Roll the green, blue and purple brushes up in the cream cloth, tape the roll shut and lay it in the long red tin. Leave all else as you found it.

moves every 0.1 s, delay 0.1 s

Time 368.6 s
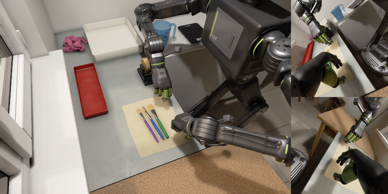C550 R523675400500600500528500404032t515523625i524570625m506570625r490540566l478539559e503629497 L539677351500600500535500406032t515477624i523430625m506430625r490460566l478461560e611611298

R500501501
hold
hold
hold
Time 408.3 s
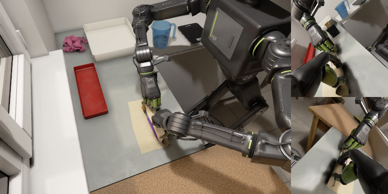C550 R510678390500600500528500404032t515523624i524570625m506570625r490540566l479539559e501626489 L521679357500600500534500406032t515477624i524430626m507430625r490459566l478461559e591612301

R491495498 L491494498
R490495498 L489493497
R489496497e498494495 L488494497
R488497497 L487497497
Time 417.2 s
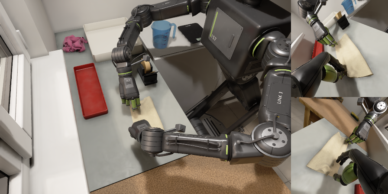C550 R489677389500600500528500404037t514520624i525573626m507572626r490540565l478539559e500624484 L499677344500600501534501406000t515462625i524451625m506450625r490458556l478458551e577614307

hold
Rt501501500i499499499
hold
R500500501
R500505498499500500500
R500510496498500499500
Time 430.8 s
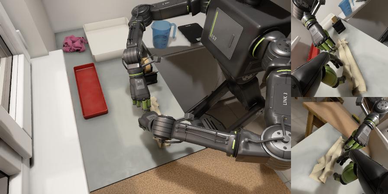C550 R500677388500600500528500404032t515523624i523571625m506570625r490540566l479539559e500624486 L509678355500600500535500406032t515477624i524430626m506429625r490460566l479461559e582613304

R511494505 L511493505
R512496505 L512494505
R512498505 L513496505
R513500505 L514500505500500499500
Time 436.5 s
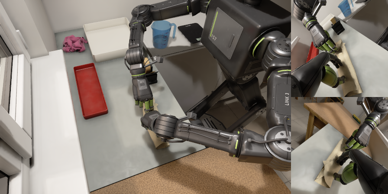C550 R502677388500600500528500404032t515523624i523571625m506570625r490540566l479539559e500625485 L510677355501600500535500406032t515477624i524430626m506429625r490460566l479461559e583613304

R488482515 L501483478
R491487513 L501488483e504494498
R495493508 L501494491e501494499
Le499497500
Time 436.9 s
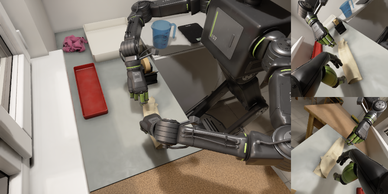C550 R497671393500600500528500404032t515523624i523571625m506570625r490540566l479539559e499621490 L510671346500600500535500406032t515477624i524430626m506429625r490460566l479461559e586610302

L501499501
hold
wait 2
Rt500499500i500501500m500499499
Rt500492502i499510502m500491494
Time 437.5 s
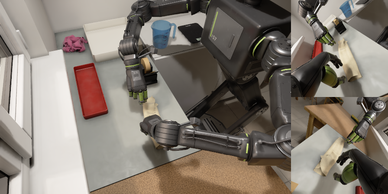C550 R496670393500600500528500404032t515523624i523571625m506570625r490540566l479539559e499621490 L510670345500600500535500406032t515477624i524430626m506429625r490460566l479461559e586609302

Rt499479502i496523502m499478478
Rt500471499i496530499m500474460
Rt500473497i494524496m501483461
Ri495513496m501494475
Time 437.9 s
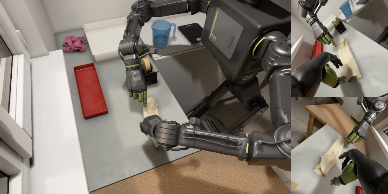C550 R496670393500600500528500404056t515500626i520598627m505545594r490540566l479539559e499621490 L510670345500600500535500406032t515477624i524430626m506429625r490460566l479461559e586609302

Rm500500488
Rm500501494
hold
hold
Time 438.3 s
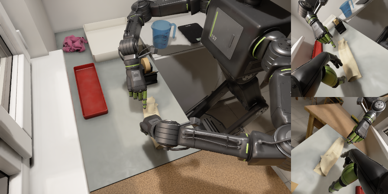C550 R496670393500600500528500404071t515488623i516604624m506543575r490540566l479539559e499621490 L510670345500600500535500406032t515477624i524430626m506429625r490460566l479461559e586609302

hold
R503494505505500500500t500516501i499488501 L504499496500495501500t500512500i500488500m500488500
R506488509510501499500 L508499491500490501500t500515500i500485500m500485500
R510482512515501499500t500514501i500487501e495477490 L512499486500485500500
R513480516518501499500t500512500i500489500e495473487 L515499483500481500500
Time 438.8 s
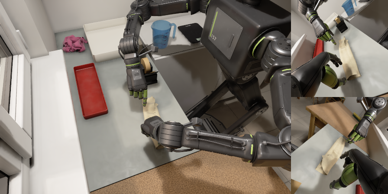C550 R497668395501600507527506404054t515500624i515594626m506544574r490540566l479539559e499618489 L511670343500600500541500409050t515485624i524420626m506420625r490460566l479461559e590609301

R513478517520502498500t500514500i500489500e496473485 L516498480500479500500
R513478518521503498500t500513500i500490500e497474482 L516498480500478500500
R513477518521504498500t500511500i500489500 L516499481500478500500
R513478518521504499500t500509500i500488500 L516499481499478500500
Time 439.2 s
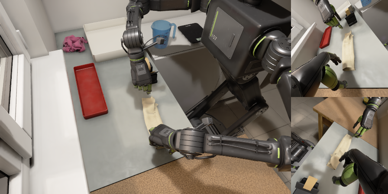C550 R503659403504594535525533409033t515515624i515581626m506544574r490540566l479539559e497607483 L517670334500600500567500426062t515492624i524415626m506415625r490460566l479461559e603607298

R511480516518503499500t500508500i500489500 L514498483499481500500
R510484514515503499500t500502500 L512499486500484500500
R507488511512503499500t500503500 L509499490500488500500
R505492508508502499500t500503499i500495499 L506499494500491500500
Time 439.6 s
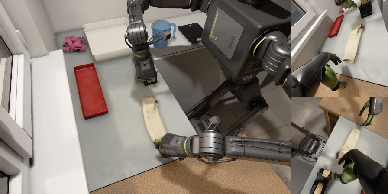C550 R508651410508581558521556420017t515524625i515569626m506544574r490540566l479539559e497599477 L523670326500600500585500448062t515492624i524415626m506415625r490460566l479461559e615606298

R502495505504501500500t501509498i501490497m500500498r500501498l500501499 L503499497
Rt500501500i500500499m500500501r500500501l500500501
R501499501i500503501m500500501r500500501l500500501
Rm500500501
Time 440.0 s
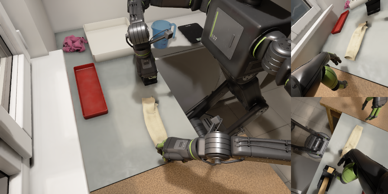C550 R509648413510576564520562424008t515529623i516562624m506543573r490541565l479539559e497597475 L525670324499600500589500455062t515492624i524415626m506415625r490460566l479461559e618606298

hold
hold
R501500501
hold
R501500501
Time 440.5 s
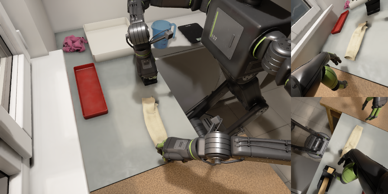C550 R509649412510576564520562424014t515526624i516567626m506543574r490540566l478539560e497597475 L525670324500600500589500455062t515492624i524415626m506415625r490460566l479461559e618606298

hold
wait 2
R503504506
R504509510
R504512512
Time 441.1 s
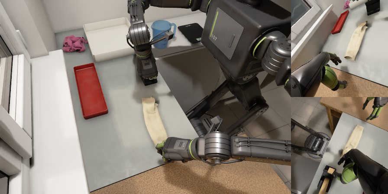C550 R510650413509576564520562424014t515526624i516567626m506543574r490540566l478539560e497598475 L525670324500600500589500455062t515492624i524415626m506415625r490460566l479461559e618605298

R504512512
R504511511
R504510510
R503505506
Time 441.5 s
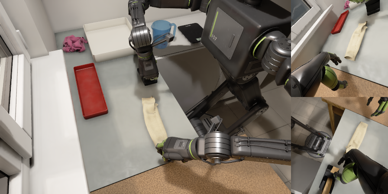C550 R511655418510576564520562424014t515526624i516567626m506543574r490540566l478539560e497601480 L525670324500600500589500455062t515492624i524415626m506415625r490460566l479461559e618606298

R501501503
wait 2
Rt500506500i500494500
hold
Ri500493500
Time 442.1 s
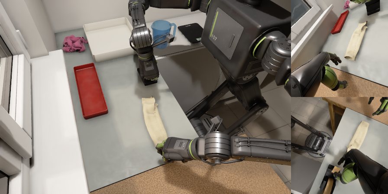C550 R512657419510576564520562424013t515527624i516566626m506543574r490540566l478539560e497602481 L525670324500600500589500455062t515492624i524415626m506415625r490460566l479461559e618606298

Rt500505500i500493500
Rt500504500i501493500
Rt500504500i501493500
Rt500505500i501493499
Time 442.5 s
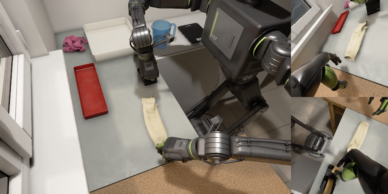C550 R512657419510576564520562424001t515534624i516557626m506543574r490540566l478539560e497602481 L525670324500600500589500455062t515492624i524415626m506415625r490460566l479461559e618606298

Rt500505500
Rt500505500
Rt500505500i501495499
Rt500507500
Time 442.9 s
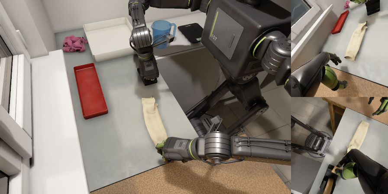C550 R512657419510576564520562424000t515538625i516553626m506543574r490540566l478539560e497602481 L525670324500600500589500455062t515492624i524415626m506415625r490460566l479461559e618606298

Rt500507499
Rt500505498i500496499
Rt500510496i501491497m500500499r500500498l500500499
Rt501514495i502487495m500500497r500500497l501500497
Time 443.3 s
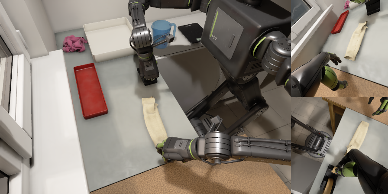C550 R512656419510576564520562424000t515539626i517552626m506543574r490540566l478539560e497602481 L525670324500600500589500455062t515492624i524415626m506415625r490460566l479461559e618606298

Rt501516495i502486495
R500497504m500500497r500500497l501501497
R499494509m500500497r500500497l501501497
R498492513m500500497
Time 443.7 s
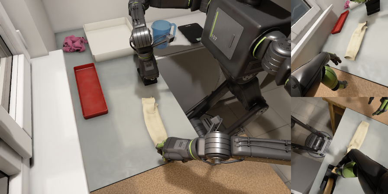C550 R512656419510576564520562424000t515539626i516552626m506543571r490540563l479539557e497602481 L525670324500600500589500455062t515492624i524415626m506415625r490460566l479461559e618606298

R497491514m500500497r500500497l500500498
R497490513m500500497l500500498e501492511
R498487512m500500497r500500497l500500498 Le499500500
R499482510m500500497l500501498
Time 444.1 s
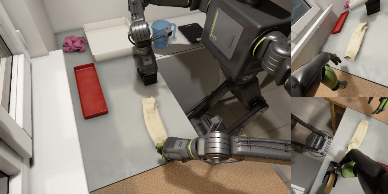C550 R510653424510576564520562424000t515539626i516552626m506544567r491540560l479540554e497599487 L525670324500600500589500455062t515492624i524415626m506415625r490460566l479461559e618606298

R499476507m500500497r499501498
R499477505500500499500m500501498l500501499
R500479503m500501498l500501499
R501486502m500501499r500501499
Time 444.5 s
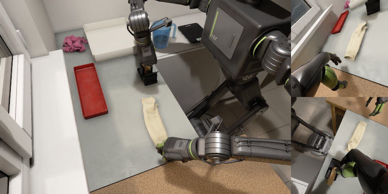C550 R509644427510576564520561424000t515539626i516552626m506544564r490541557l479541552e497595489 L525671324500600500589500455062t515492624i524415626m506415625r490460566l479461559e618605298

R501493502
Rr500502499
hold
hold
R500500494500505500500t501514495i502488495
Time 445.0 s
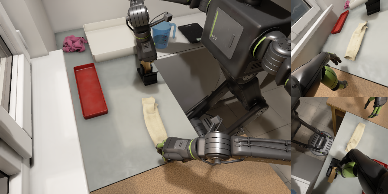C550 R509641427510576564520561424000t515539626i516552626m506545563r490543556l478542551e498593490 L525670324500600500589500455062t515492624i524415626m506415625r490460566l479461559e618605298

R500501486501511500500t501513496i502489496
R500502478501517501500t501512496i502489496
R500503473501521501500t501511496i502489496
R500503472502523500500t501510497i502490497m500500501r500500501
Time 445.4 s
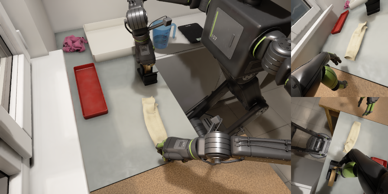C550 R509641421519575563509562422000t515540625i516552626m506545563r490543556l478542551e497593485 L525670324500600500589500455062t515492624i524415626m506415625r490460566l479461559e618605298

R501503472502523500500l500500501
R501503471501523500500m500500502
R500503471501523500500i501491497r500500501
R500503472501523500500l501499501
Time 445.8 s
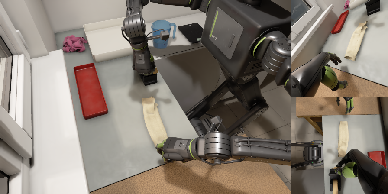C550 R510643408540573555482565426000t515539626i517552626m506545564r490543557l478542552e497594476 L525670324500600500589500455062t515492624i524415626m506415625r490460566l479461559e618605298

R501503472501523499500t501510497r500499501e503496481
R501504473501524499500t501510497m500499501e503497482
R501506472501524500500
R502512472501523499500i501492497
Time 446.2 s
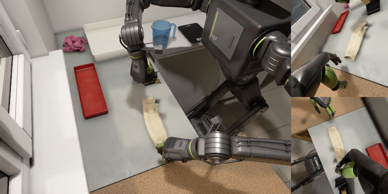C550 R510645394558572539459567438000t515539625i517552626m506545565r490542558l479541553e498593468 L525670324500600500589500455062t515492624i524415626m506415625r490460566l479461559e618606298

R501516473501523499500
R501521473501524499500
R502524473501523498500t501511497i502491497
R502524476501521499500
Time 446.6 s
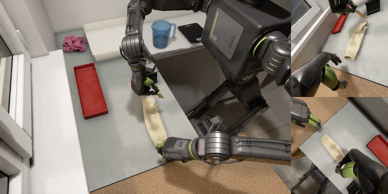C550 R511652381569570518441569457000t515539626i517551625m506544566r490542558l479541553e500597460 L525670324500600500589500455062t515492624i524415626m506415625r490460566l479461559e618606298

R502523479500518499500
R502518485500514499500
R501512490500510500500
Re501500494
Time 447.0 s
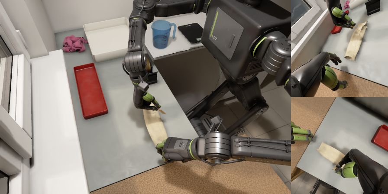C550 R512662371573568500434571475000t515539626i518551625m506544566r490542558l479541553e501602454 L525670324500600500589500455062t515492624i524415626m506415625r490460566l479461559e618606298

R501501500l500500501
hold
hold
hold
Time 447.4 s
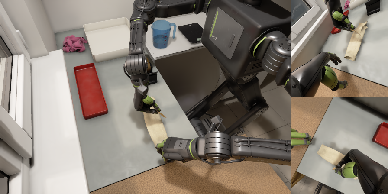C550 R512664369573568497433571478000t515539626i518551625m506544566r490542558l478541553e502602453 L525670324500600500589500455062t515492624i524415626m506415625r490460566l479461559e618605298

hold
R500498502
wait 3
R500499501503504501500
R499500501506508503500
R499502501509511505500
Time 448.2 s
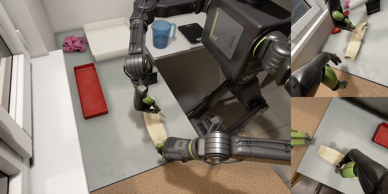C550 R511663369572569496432571480000t515539626i518551625m506544566r490542558l478541554e502602453 L525670324500600500589500455062t515492624i524415626m506415625r490460566l479461559e618605298

R499503501511513505500
R499503501513515504500e508505482
R498503501514515503500e509513480
R498504501512514501500e510514481
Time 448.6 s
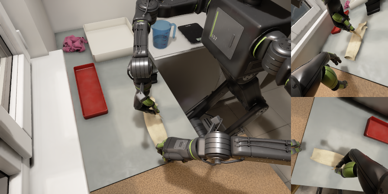C550 R510665369567574495426567505000t515539626i518551625m506544566r490542558l478541554e504600447 L525670324500600500589500455062t515492624i524415626m506415625r490460566l479461559e618605298

R499503501511512500500e511513481
R499501501509509500500 Le498499500
R500502501506506500500
R501502502503503500500
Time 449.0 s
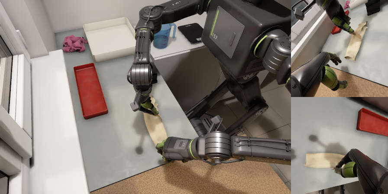C550 R509666368565575495429564529000t515539626i518551625m506544566r490542558l478541554e508605440 L525670324499600500589500455062t515492624i524415626m506415625r490460566l479461559e618604298

hold
hold
R500499502
hold
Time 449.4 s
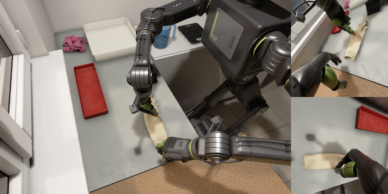C550 R509667369565576495429563533000t515539626i518551625m506544566r490542558l478541554e509606439 L525670324500600500589500455062t515492624i524415626m506415625r490460566l479461559e618605298

hold
hold
R502503502
R502507502
R499508501
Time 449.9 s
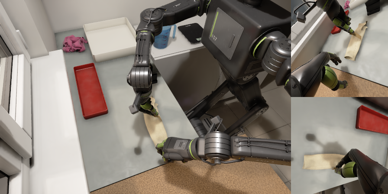C550 R509668369565576495429563533000t515539626i518551625m506544566r490542558l478541554e509607439 L525670324500600500589500455062t515492624i524415626m506415625r490460566l479461559e618605298

R496507500
R495507499
R494507499e505509494
R494507499
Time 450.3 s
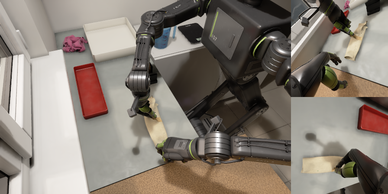C550 R507672368565576496429563533000t515539626i518551625m506544566r490542558l478541554e509609438 L525670324500600500589500455062t515492624i524415626m506415625r490460566l479461559e618605298

R496508500
R496508500
R496508500
R496507500
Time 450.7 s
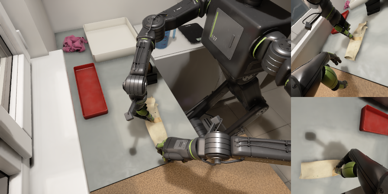C550 R505676367565576495430563533000t515539626i518551625m506544566r490542558l478541554e511612436 L525670324500600500589500455062t515492624i524415626m506415625r490460566l479461559e618606298

R497507500
R498504501
hold
hold
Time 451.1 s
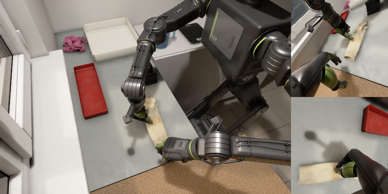C550 R504678367565576496429563532000t515539626i518551625m506544566r490542558l478541554e512614435 L525670324500600500589500455062t515492624i524415626m506415625r490460566l479461559e618606298

hold
hold
R503497500501497506500i500492497
R505496499502493512500t500505498i499499499m500500502r500500502l501500501
R507495498501491514500t500493499i498511501m500500506r500500504l501498503e501499499
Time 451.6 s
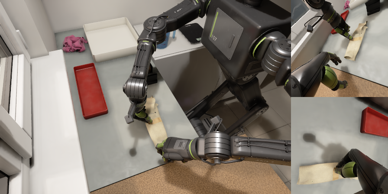C550 R504678367561579498425558531000t515538626i517551625m506544566r490542558l478541554e512613435 L525670324500600500589500455062t515492624i524415626m506415625r490460566l479461559e618606298

R508495499501490514500t500485499i498519501m500499507r500499503l501498504e501503500
R508495500500490514500t501484499i498523501m500500506r500500502e500503501
R508496500499490514500t500489499i499517499r500500502l500500502
R507497501499491514500i500506498r500500502l500500502e500502501
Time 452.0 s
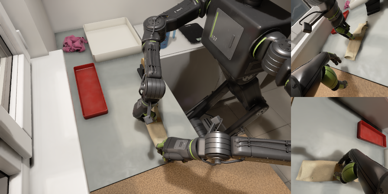C550 R506677366542590507411541519016t515525625i515568627m506543573r490541562l479539557e512613435 L525670324499600500589500455062t515492624i524415626m506415625r490460566l479461559e618606298

R507498502499491514500i500500499r500500502e500506502
R507498502498490514500r500500502e499508504
R507498503497489514500e498510505
R507499504496489513500r500499501e497510507
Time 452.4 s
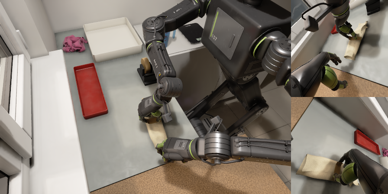C550 R508677366521597509402521504020t515522624i515571625m506544574r490541565l479539559e511614437 L525671324500600500589500455062t515492624i524415626m506415625r490460566l479461559e618605298

R506500504495490513500t500501500r500499501e497512509
R505500504495489513500e498514509
R504501505495489513500e498515510
R503502505494489513500e497515512
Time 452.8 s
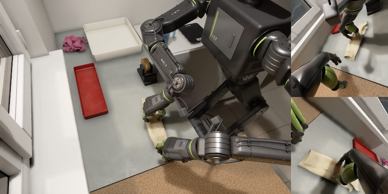C550 R510677367500600504401501487019t515523624i515571625m506544574r490540566l479539559e510620441 L525670324500600500589500455062t515492624i524415626m506415625r490460566l479461559e618605298

R502502505494489512500e497515513
R501501503496493507500
hold
R501500501
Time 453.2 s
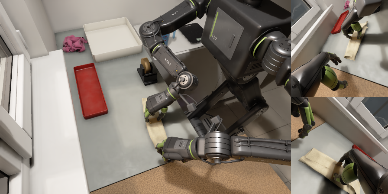C550 R510678368487599497404486475019t515523624i515571625m506544574r490540566l479539559e508625446 L525670324500600500589500455062t515492624i524415626m506415625r490460566l479461559e618606298

hold
hold
hold
hold
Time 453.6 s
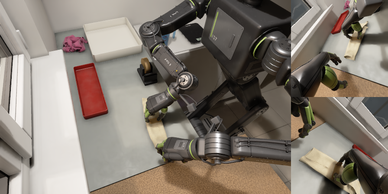C550 R510678368487599497404487475019t515523624i515571625m506544574r490540566l479539559e508625446 L525670324500600500589500455062t515492624i524415626m506415625r490460566l479461559e618605298

Re502504499
R500500501
hold
hold
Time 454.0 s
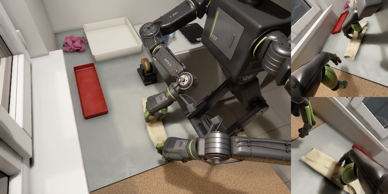C550 R510678368487599497404487475019t515523624i515571625m506544574r490540566l479539559e509626446 L525670324500600500589500455062t515492624i524415626m506415625r490460566l479461559e618605298

hold
Rt500500501
Rt500492501i500507500e501504500
R499499501t501482500i500514500
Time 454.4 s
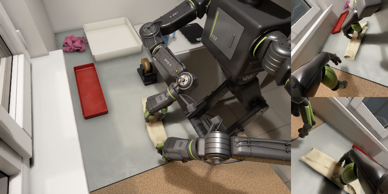C550 R510678368487599497404487475019t515523624i515571625m506544574r490540566l479539559e509626446 L525670324500600500589500455062t515492624i524415626m506415625r490460566l479461559e618605298

R498499501t501480499e503509501
R497499501t501483499i500508500e503509501
R497500500500500499500t500494499e503507500
R497499500t500503500e502504500
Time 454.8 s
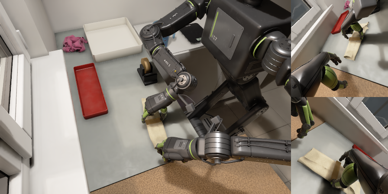C550 R508678368487599497404487475047t516502624i515585625m506544574r490540566l479539559e509629447 L525670324500600500589500455062t515492624i524415626m506415625r490460566l479461559e618606298

R498499500500500499500t499506501
R497498501
R497498501500500499500
R497498500
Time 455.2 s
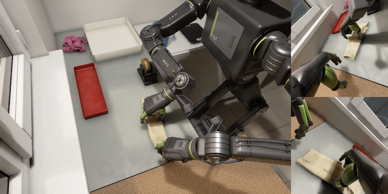C550 R507678368489599497404489475042t515507625i515585625m506544574r490540566l479539559e509630448 L525670324500600500589500455062t515492624i524415626m506415625r490460566l479461559e618605298

R498499500
R499499500500500499500
R499499501
hold
